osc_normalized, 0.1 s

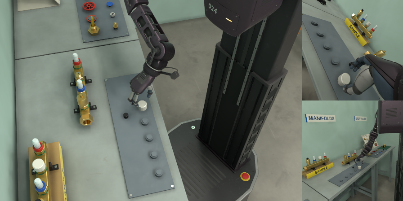R 303 -134 56, 0 0 -100, 100 -5 0, 45, tips 12 11 104, 20 67 105, 5 68 105, -8 34 55, -18 33 50. Base. Camera 786 499 1123, -38 -46 -80, -77 63 0

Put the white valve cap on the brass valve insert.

[0.000, -0.002, -0.022, 0.000, 0.000, 0.000, -0.10, 0.000, 0.000, 0.000, 0.000, 0.000, 0.000, 0.000, 0.000, 0.000, 0.000, 0.000, 0.000, 0.000, 0.000, 0.000, 0.000, 0.000, 0.000]
